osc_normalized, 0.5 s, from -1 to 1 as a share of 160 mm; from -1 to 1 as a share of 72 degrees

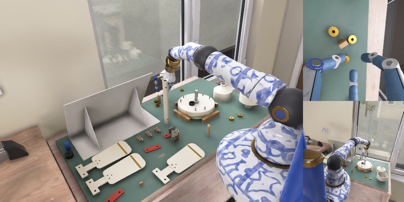R 763 -71 83, 28 17 -95, 84 -51 16, 36, tips 0 -26 147, 23 13 147, -23 13 147. Base. Camera -172 625 733, 72 -47 -52, -58 -81 -8

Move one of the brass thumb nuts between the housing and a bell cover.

[-0.004, 0.003, -0.079, 0.000, 0.000, 0.000, 0.48, 0.000, 0.000, 0.000, 0.000, 0.000, 0.000, 0.000, 0.000, 0.000, 0.000, 0.000, 0.000]
